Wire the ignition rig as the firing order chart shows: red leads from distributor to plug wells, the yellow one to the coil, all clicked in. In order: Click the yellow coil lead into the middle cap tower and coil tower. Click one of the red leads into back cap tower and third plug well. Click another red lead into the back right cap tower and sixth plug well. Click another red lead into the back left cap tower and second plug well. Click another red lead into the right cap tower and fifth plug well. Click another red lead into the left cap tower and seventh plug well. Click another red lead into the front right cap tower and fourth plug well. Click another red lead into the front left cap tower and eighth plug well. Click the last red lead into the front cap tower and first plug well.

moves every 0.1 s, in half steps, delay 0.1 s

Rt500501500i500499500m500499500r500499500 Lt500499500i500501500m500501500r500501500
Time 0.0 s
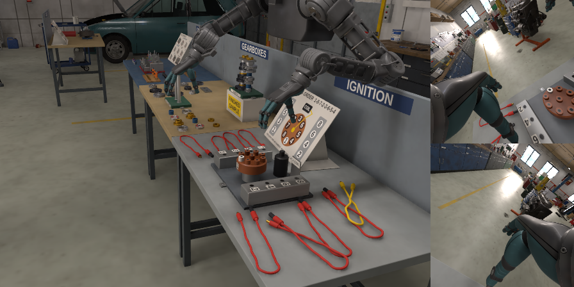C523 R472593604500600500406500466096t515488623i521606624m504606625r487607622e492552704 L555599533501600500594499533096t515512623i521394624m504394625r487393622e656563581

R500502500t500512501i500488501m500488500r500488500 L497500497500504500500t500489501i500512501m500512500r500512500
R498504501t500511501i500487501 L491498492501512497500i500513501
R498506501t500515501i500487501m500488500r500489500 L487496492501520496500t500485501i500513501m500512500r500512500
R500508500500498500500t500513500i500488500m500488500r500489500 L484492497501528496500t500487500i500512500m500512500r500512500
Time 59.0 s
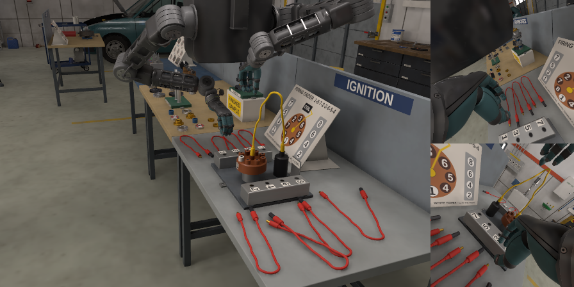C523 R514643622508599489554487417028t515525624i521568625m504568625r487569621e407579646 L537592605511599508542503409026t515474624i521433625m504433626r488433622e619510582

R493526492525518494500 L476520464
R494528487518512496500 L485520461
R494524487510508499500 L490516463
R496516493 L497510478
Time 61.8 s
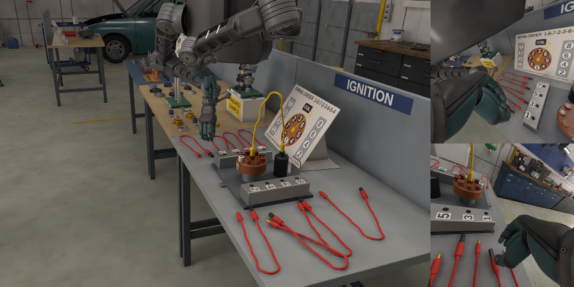C523 R500650629512599495462500407028t515525624i521568625m504568625r487569621e445580721 L495597597514599494462500408026t515474624i521433625m504433626r488433622e540513526

B501500417
B500499421
B500499425
B500500430
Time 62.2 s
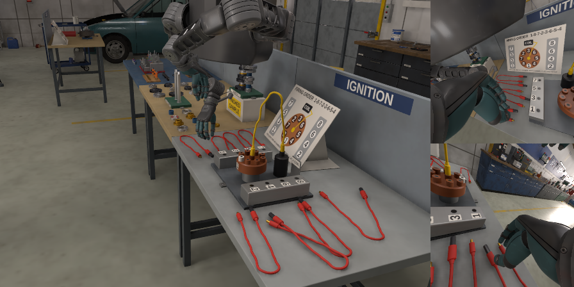C523 R498650632510599493445500416028t515525624i521568625m504568625r487569621e465580735 L487597603512599492444500417026t515474624i521433625m504433626r488433622e513513524

B500501436
B500500443
B500500451
B500500458
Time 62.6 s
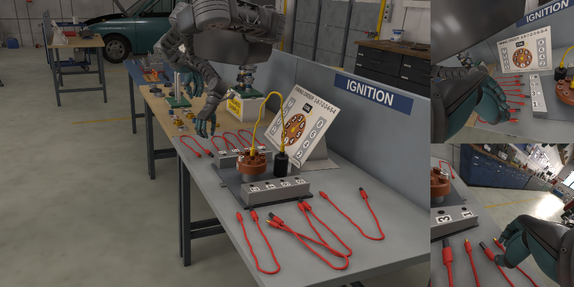C523 R497650635509599491432500427028t515525624i521568625m504568625r487569621e482580742 L481597608511599490431500427026t515474624i521433625m504433626r488433622e495513525

B500500466
B500500474
B500500482
hold
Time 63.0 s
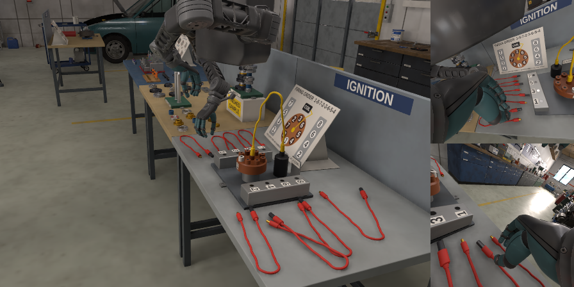C523 R497650636508599491426500432028t515525624i521568625m504568625r487569621e490580744 L479597610510599489426500433026t515474624i521433625m504433626r488433622e486513527

hold
hold
hold
hold
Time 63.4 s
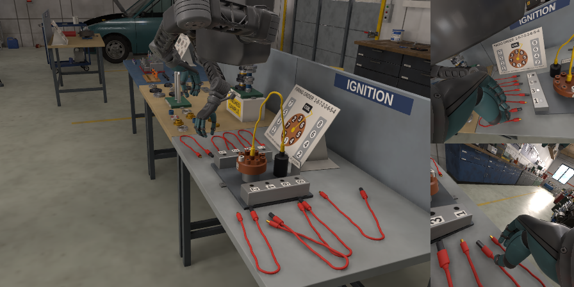C523 R497650636508599491426500433028t515525624i521568625m504568625r487569621e490580745 L479597610510599489426500433026t515474624i521433625m504433626r488433622e485513528

R501502502 L497518490503504501500
R501504502500502500500 L494538481506510500500
R508508504500506500500 L496562480509516501500
R514512504498508501500 L502578487509520501500
R520514504498510501500 L511590496509522501500e487570504
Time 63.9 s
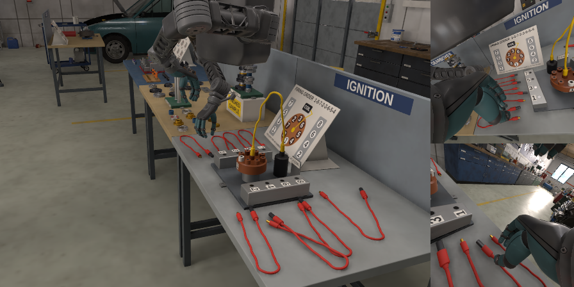C523 R498651637508599490424499435028t515525624i521568625m504568625r487569621e492580744 L478608607508599493419503441026t515474624i521433625m504433626r488433622e484520527

R522516503497512499500e513502496 L515598508507520502500e492604502
R526516502499516498500e530500488 L518600515503518503500e500626506
R526516502500516500500e537498486 L520600523499516503500e500622519
R526516502500516500500 L520598529496512501500e502614531
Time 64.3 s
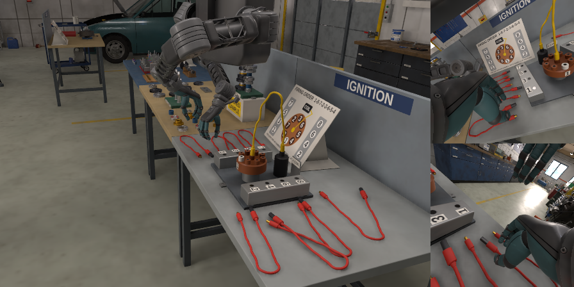C523 R502654637507599488419499442028t515525624i521568625m504568625r487569621e498579742 L481625609506600496413503451026t515474624i521433625m504433626r488433622e484543529

R524516503500514500500 L518598534494508502500e508614537
R522518503502514499500 L516596541492506501500e504602549
R521518501502514499500 L514592544492504501500e504594558
R520516502502512499500 L509584546492502501500e501576561
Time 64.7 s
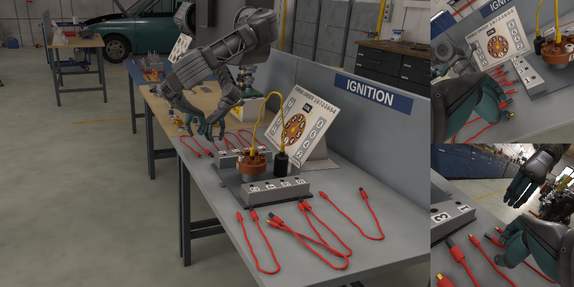C523 R507658638506599488413500450028t515525624i521568625m504568625r487569621e503580739 L485645616507599491410502456026t515474624i521433625m504433626r488433622e484564538

R516514503503510501500 L506574544494502500500e506568557
R511512503 L500558540e512558549
R507510502500502500500 L499542530e513544534
R503506501 L499524517
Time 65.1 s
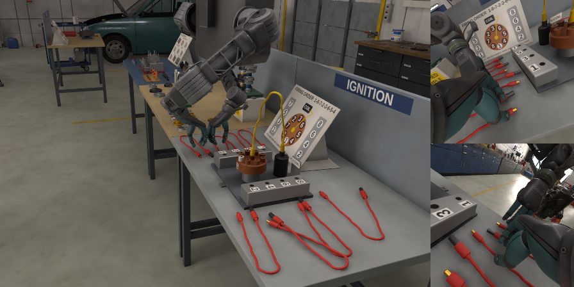C523 R510661638505599489410500456028t515525624i521568625m504568625r487569621e506580737 L486659624507599487410501457026t515474624i521433625m504433626r488433622e486576548

hold
hold
hold
L499516498
L501532497498500501500
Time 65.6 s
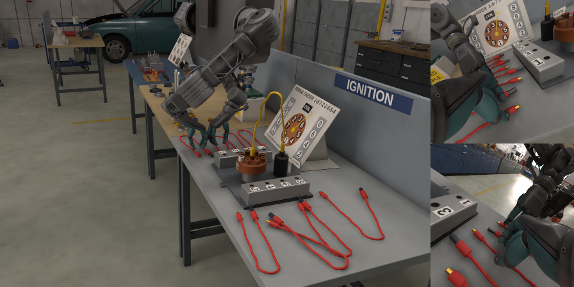C523 R510661639505599489410500456028t515525624i521568625m504568625r487569621e506580737 L486661626507599487410500457026t515474624i521433625m504433626r488433622e486577550

L503538497
L501534497e516522510
L501526496e521524506
L501518496e520522502
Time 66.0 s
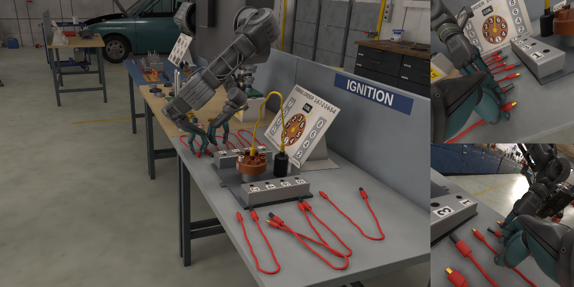C523 R510661639505599489410500456028t515525624i521568625m504568625r487569621e505580737 L486669625507599486410500457026t515474624i521433625m504433626r488433622e489581552

L501510497
hold
R500500500 L499506498
hold
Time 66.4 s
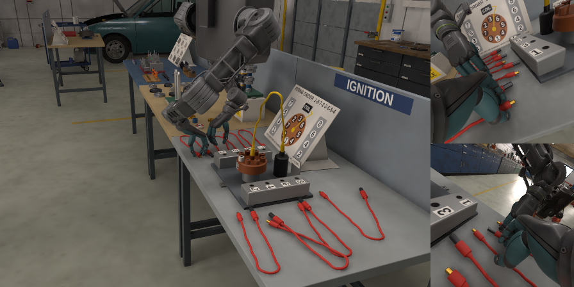C523 R510661638505599489410500456028t515525624i521568625m504568625r487569621e506580737 L486670625507599487410501457025t515474624i521433625m504434624r488433622e490583552

hold
Lt500496500i500504500m500503501r500505500
hold
Lt500496500m500503501r500505500
Lt500496500i500504500m500503501r500505500
Li500504500m500503501r500505500
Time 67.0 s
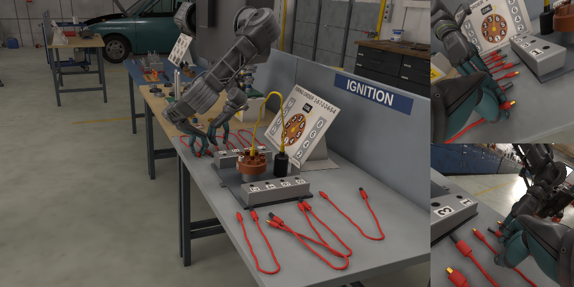C523 R510661639505599489410500456028t515525624i521568625m504568625r487569621e506580737 L486670625507599487410501457018t515470624i521437625m504437624r488438622e490583552

Lt500501500i500504500m500503501r500505500
Li500504500m500503501r500505500
Li500499500m500503501r500505500
Lm500503501r500505500
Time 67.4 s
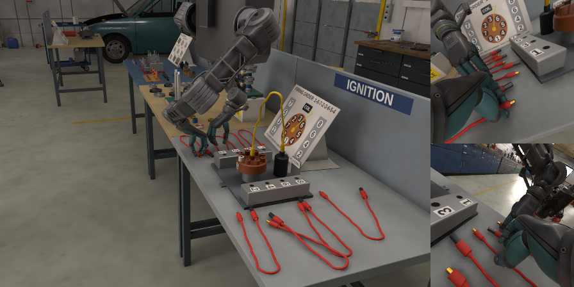C523 R510661639506599489410500456028t515525624i521568625m504568625r487569621e506580737 L487670625507599487410501457014t515470624i521441625m504441624r488444622e490583552

Lm500503501r500504500
Lt500492498i499505499m499500500r500499500
L496506495t501483495i499511497m500501499
Lt502476492i499514495m500503498
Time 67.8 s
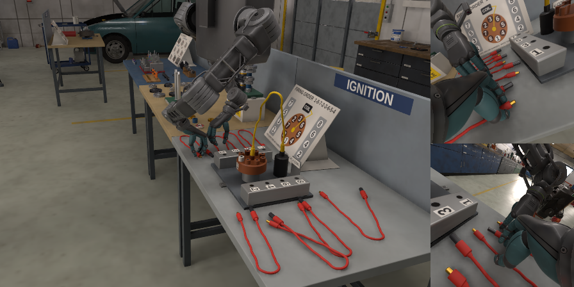C523 R510661639506599489410500456028t515525624i521568625m504568625r487569621e506580737 L486670625507599487410500457012t515469624i521441625m504442624r488447622e490583552

Lr500499500
Lm500505499
hold
Li499513496r500501500
Lm500506498
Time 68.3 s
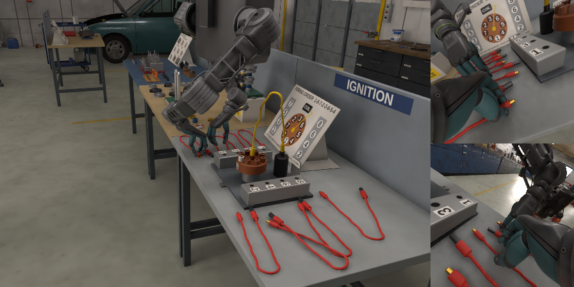C523 R510661638505599489410500456028t515525624i521568625m504568625r487569621e506580737 L486670625507599487410500457010t515467624i521441625m504442624r488446621e490583552

hold
Lt502479493i500514495
L499502496
L499494496
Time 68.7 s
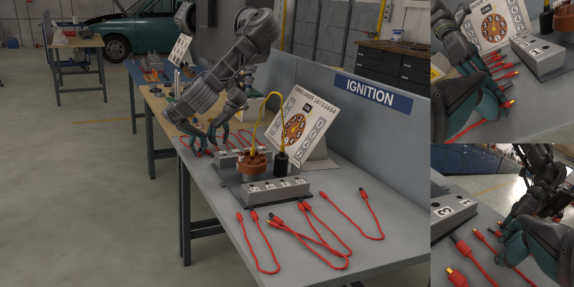C523 R510661639505599489410500456028t515525624i521568625m504568625r487569621e506580737 L486670625507599486410500457010t515467624i520441626m504442624r488446622e490583552

L499490498
Lt502482493i499513495m501506498r500502500
Lt501485495i500511496
hold
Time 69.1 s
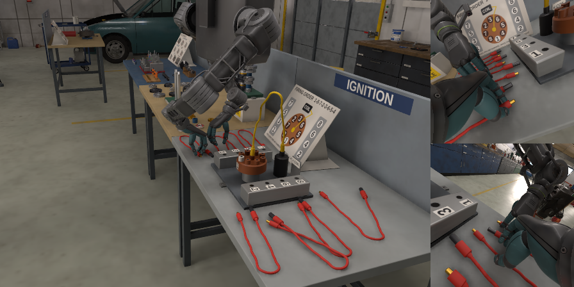C523 R510661638505599489410500456028t515525624i521568625m504568625r487569621e506580737 L486668625506599486410500457010t516466624i521441626m504441625r487446622e490582551

hold
R492500496 L493474492500502500500
R480498492 L482448485
R456492481 L458440476500502500500
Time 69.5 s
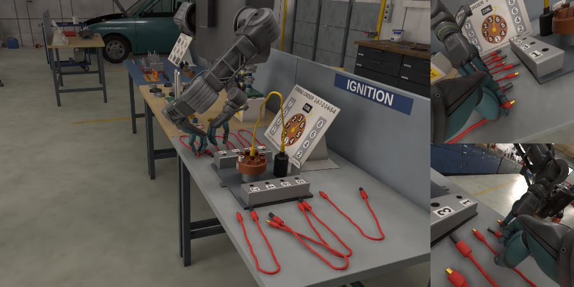C523 R509661638506599489410500456028t515525624i521568625m504568625r487569621e505580737 L485665624506599486410500457010t515467624i522442626m504442625r487447622e489580549

R436490472 L442454471
R436498471 L439476476
R451508474 L452494482500498500500
R475510483 L474502492
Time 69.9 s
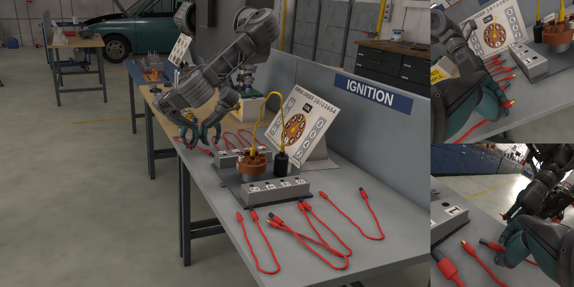C523 R498660633505599489410500456028t515525624i521568625m504568625r487569621e503584735 L475657619506599486409500458010t515467624i522442626m504442625r487447622e486575547

hold
hold
hold
hold
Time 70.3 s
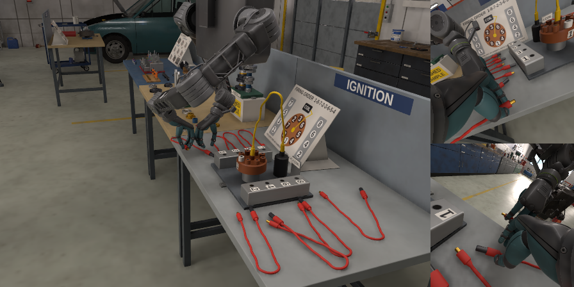C523 R496661632505599489410500456028t515525624i521568625m504568625r487569621e503585734 L473658618506599486410500457010t515467624i522442626m504442625r487447622e486575547

R497508499500490500500
R497516499499478498500
R495522497497472499500 L498500501
R497522497497472499500
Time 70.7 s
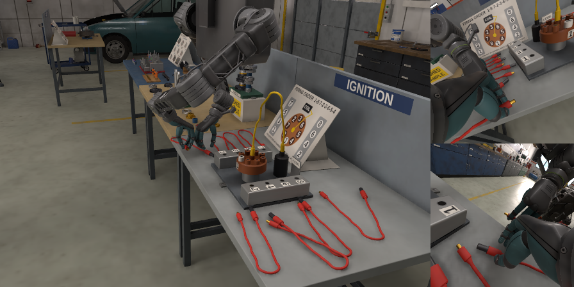C523 R496664631507599489416500445028t515525624i521568625m504568625r487569621e498586736 L473658618506599486410500457010t515467624i522442626m504442625r487446622e486575547

R499526496500482500500
R501530497500492500500
R503526497
R501518497
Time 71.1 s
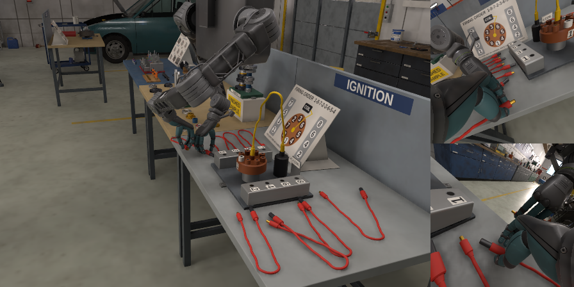C523 R496669631508599489421500438028t515525624i521568625m504568625r487569621e494588735 L473658618506599486410500457010t515467624i522442626m504442625r487446622e486575547

R502510499
R503508501m500502501
hold
Rm500503502
hold
Rt500504500i500496500m500498501r500495500
hold
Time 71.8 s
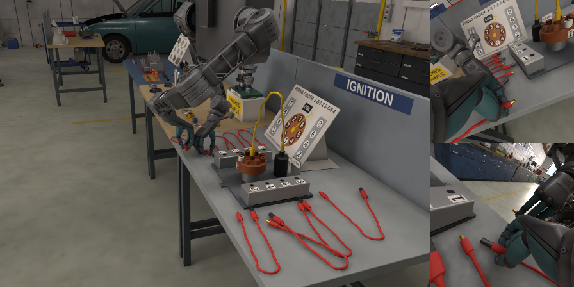C523 R495669630508599489421499438027t515526624i521568625m504567624r487569621e494588735 L472658618506599486410500457010t515467624i522442626m504442625r487446622e486575547

Rt500505500i500496500m500497501r500495500
Rt500504500i500496500m500497501r500495500
Rt500504500i500496500m500497501r500495500
Rt500505500i500496500m500502501r500495500
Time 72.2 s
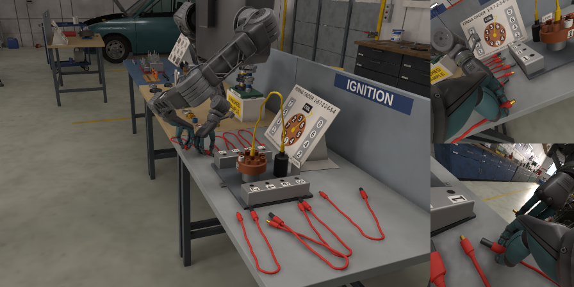C523 R496669630508599489421499438019t515529624i521563625m504564624r487562622e494588735 L472658618506599486410500457010t515467624i522442626m504442625r487446622e486575547

Rt500503500i500495500r500495500
Rt500505499i499498500m500501501r500498500
Rt501513496i499493498m500496500r500499500
Rt502522492i499488495m500494499r500499500
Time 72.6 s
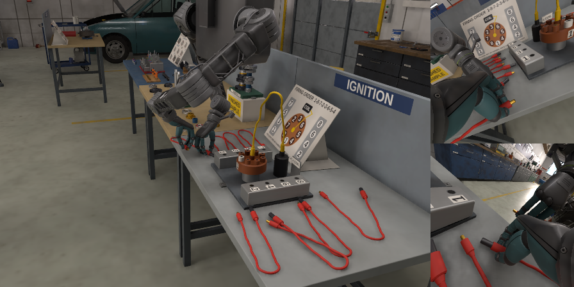C523 R496669630508599489421500438016t515531624i521561626m504563624r487558622e494588735 L472658618506599486410500457010t515467624i522442626m504442625r487446622e486575547

Rt503524492i499487495m500494499
Rt502522492m500495499
hold
Rt502521492i500487495m500495499r500499500
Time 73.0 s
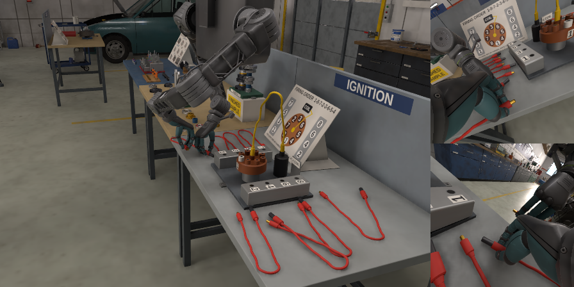C523 R495669630508599489421499438010t515535624i520560625m504560624r487557621e494588735 L472658618506599486410500457010t515467624i522442626m504442625r487446622e486575547

Rt502520492
hold
R504498505501500502500 L496494495
R502482508500498506500 L486486483502500499500
